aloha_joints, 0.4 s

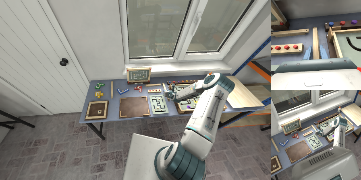R joints 26 70 23 102 157 35 -20, 698 0 19, 77 25 -59, 31 -95 0, 26. Torso joints 570. Base. Camera -2 167 826, 62 14 -78, 22 -98 0
[0.449, 1.226, 0.402, 1.779, 2.745, 0.612, -0.349, 0.23, 0.570, 0.000, 0.000, 0.000]

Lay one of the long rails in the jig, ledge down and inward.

[0.449, 1.221, 0.403, 1.782, 2.746, 0.611, -0.348, 0.00, 0.570, 0.000, 0.000, 0.000]
